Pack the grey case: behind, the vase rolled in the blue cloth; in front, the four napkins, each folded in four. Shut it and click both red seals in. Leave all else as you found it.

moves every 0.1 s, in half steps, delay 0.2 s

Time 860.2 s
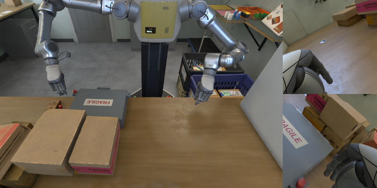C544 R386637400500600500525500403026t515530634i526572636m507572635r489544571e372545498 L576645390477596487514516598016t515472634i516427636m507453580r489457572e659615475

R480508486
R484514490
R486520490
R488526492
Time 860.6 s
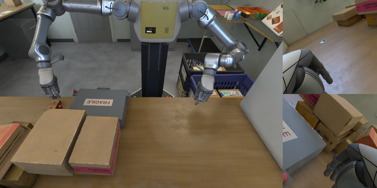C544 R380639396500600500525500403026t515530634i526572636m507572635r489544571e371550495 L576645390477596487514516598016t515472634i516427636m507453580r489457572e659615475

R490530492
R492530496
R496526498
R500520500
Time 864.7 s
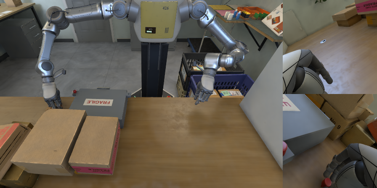C544 R377660393500600500525500403016t516536634i525567635m507568635r489544571e372567491 L576645390477596487514516598016t515472634i516427636m507453580r489457572e659615475

Rm500501501r500500501
hold
hold
Rt500503500i500498500m500498500
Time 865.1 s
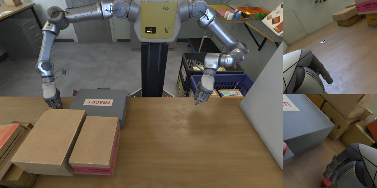C544 R377660393500600500525500403019t516533634i525568635m507568635r489543571e372567491 L576645390477596487514516598016t515472634i516427636m507453580r489457572e659615475

Rt501505500i500496500m500495500
Ri500496500m500495500
Rt501504500i500496500m500495500
Rt500499500i501500500m500497500
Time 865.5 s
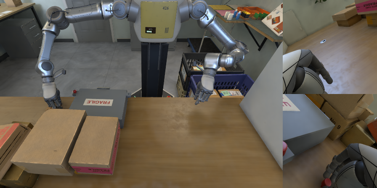C544 R377660393500600500525500403013t516536634i525565635m507564636r489544572e372567491 L576645390477596487514516598016t515472634i517427636m507453580r489457572e659615475

Rt501507498i500497499m500497498r500500499
Rt502516495i499494498m500494497r500500497
Rt502517494i498493497m500494496
Rt501514496i498494498r500500497
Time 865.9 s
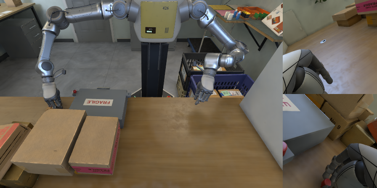C544 R377660393500600500525500403010t516538634i526564635m507563635r489544570e372567491 L576645390477596487514516598016t515472634i516427636m507453580r489457572e659615475

Rt501514496i498492498m499493497r500500497
Rt501514495m499492497r500500497
Rt501514495i499491497r500501497
Rt501515495r500501497
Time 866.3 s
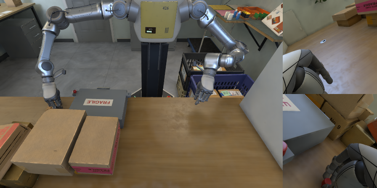C544 R377660393500600500525500403009t517539634i525564636m506563635r489544566e372567491 L576645390477596487514516598016t515472634i516427636m507453580r489457572e659615475

Rt501515495r500501497
Rt501516495r500501497
Rt501516494
R502494502t501517494i498491497m500492497r500501498
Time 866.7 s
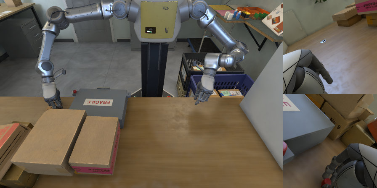C544 R377660393500600500525500403008t517539634i526564635m506562635r489545562e372567491 L576645390477596487514516598016t515472634i517427636m507453580r489457572e659615475

R502490502t501517494r500501499
R502486502t501517494r500501499
R502482502t501518493i498490496m500492496
R502476502t501518493
